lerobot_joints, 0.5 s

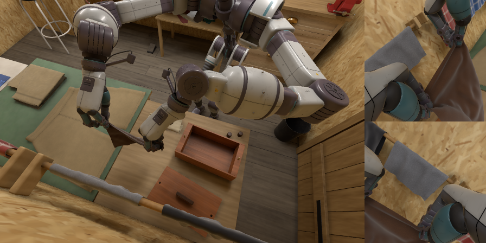R joints 120 29 -68 87 61 -72 35, 901 -9 1181, 18 7 -98, 91 37 19, 0, tips 22 51 153, 31 64 155, 5 58 153. L joints 124 46 -78 102 63 -75 47, 838 159 1133, 12 1 -99, -98 16 -11, 0, tips 18 -52 153, 31 -63 155, 8 -66 157. Torso joints 400. Camera 974 356 1690, -40 -27 -88, -59 81 2
{"right_j1.pos": 119.6, "right_j2.pos": 28.8, "right_j3.pos": -67.5, "right_j4.pos": 86.9, "right_j5.pos": 60.9, "right_j6.pos": -72.2, "right_j7.pos": 34.6, "right_grip.pos": 0, "right_thumb_x.pos": 21.6, "right_thumb_y.pos": 50.5, "right_thumb_z.pos": 153.4, "right_index_x.pos": 31.0, "right_index_y.pos": 63.6, "right_index_z.pos": 155.3, "right_middle_x.pos": 5.2, "right_middle_y.pos": 58.1, "right_middle_z.pos": 153.2, "left_j1.pos": 124.0, "left_j2.pos": 46.2, "left_j3.pos": -78.3, "left_j4.pos": 101.6, "left_j5.pos": 62.9, "left_j6.pos": -74.6, "left_j7.pos": 47.4, "left_grip.pos": 0, "left_thumb_x.pos": 18.4, "left_thumb_y.pos": -51.7, "left_thumb_z.pos": 153.3, "left_index_x.pos": 30.6, "left_index_y.pos": -62.7, "left_index_z.pos": 154.9, "left_middle_x.pos": 7.7, "left_middle_y.pos": -66.2, "left_middle_z.pos": 156.8, "t1.pos": 400.3}

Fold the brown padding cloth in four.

{"right_j1.pos": 118.3, "right_j2.pos": 30.8, "right_j3.pos": -67.5, "right_j4.pos": 86.1, "right_j5.pos": 64.4, "right_j6.pos": -69.8, "right_j7.pos": 28.3, "right_grip.pos": 0, "right_thumb_x.pos": 26.1, "right_thumb_y.pos": 86.1, "right_thumb_z.pos": 136.0, "right_index_x.pos": 27.7, "right_index_y.pos": 37.4, "right_index_z.pos": 142.4, "right_middle_x.pos": 6.9, "right_middle_y.pos": 50.3, "right_middle_z.pos": 148.7, "left_j1.pos": 123.4, "left_j2.pos": 46.7, "left_j3.pos": -77.7, "left_j4.pos": 97.1, "left_j5.pos": 73.5, "left_j6.pos": -68.9, "left_j7.pos": 32.2, "left_grip.pos": 0, "left_thumb_x.pos": 25.6, "left_thumb_y.pos": -88.9, "left_thumb_z.pos": 136.2, "left_index_x.pos": 27.7, "left_index_y.pos": -37.8, "left_index_z.pos": 143.1, "left_middle_x.pos": 6.8, "left_middle_y.pos": -48.3, "left_middle_z.pos": 147.8, "t1.pos": 398.8}
